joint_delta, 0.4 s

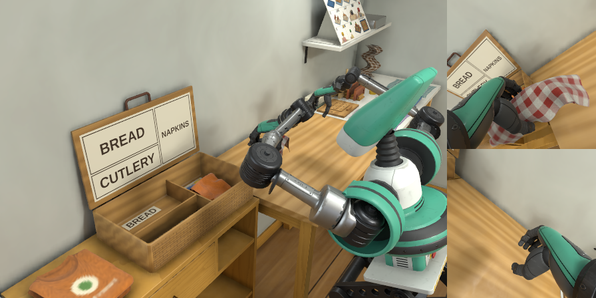R joints 114 91 -74 101 88 -72 10, 530 -467 1000, 9 0 -100, 100 2 9, 41, tips 15 19 124, 21 75 125, 4 75 125, -12 75 122, -28 77 109. L joints 129 20 -87 104 68 -93 86, 532 -40 1011, 15 1 -99, -99 -5 -15, 62, tips 15 -2 124, 21 -80 125, 4 -78 126, -13 -75 122, -28 -90 109. Torso joints 134. Base. Camera -155 1133 1712, 53 -71 -46, -80 -60 0

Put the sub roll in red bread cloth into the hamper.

R500500500500500500500501t500500500m500500500r500500500l500500500 L478611509511492541401485t500491501i500504500m500502500r500502500l500500500
